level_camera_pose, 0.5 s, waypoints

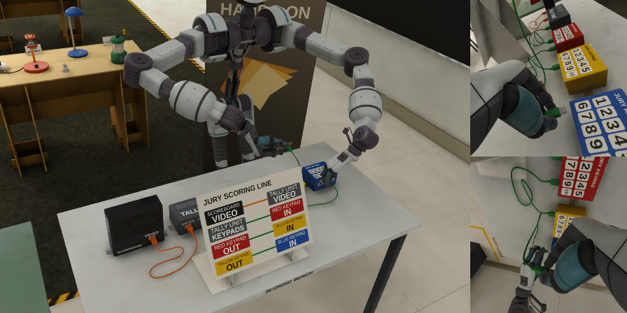R 256 973 1444, 100 0 2, 0 100 7, 0, tips 23 45 153, 24 73 155, 9 56 79. L 488 1170 1493, -10 98 14, 78 -1 63, 8, tips 21 -42 153, 30 -72 155, 6 -70 154. Base. Camera 1268, 3 58 81, 100 -6 0
R564743611600500502500600507000t500500500i500500500m500500500 L622793623490598514578499563008t500500500i500500500m500500500 B500500500

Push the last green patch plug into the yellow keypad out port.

R565763609600499496502599516000t501504499i501496499m500500501 L623803622490599514578499563000t502477491i499518493m500507497
